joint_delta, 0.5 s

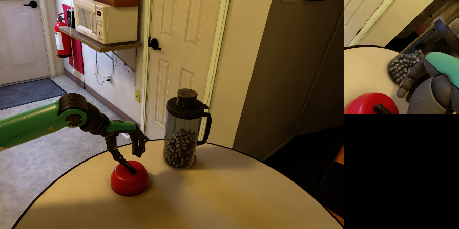R joints 30 -5 114 13 -64 -35, 552 -205 870, 14 -23 -96, 99 2 14, 35, tips 22 31 153, 30 86 155, 6 86 154. Camera 147 -730 1423, 65 57 -50, 70 -71 9

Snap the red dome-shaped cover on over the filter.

R501493459511543476490t500505499i500496499m500498500
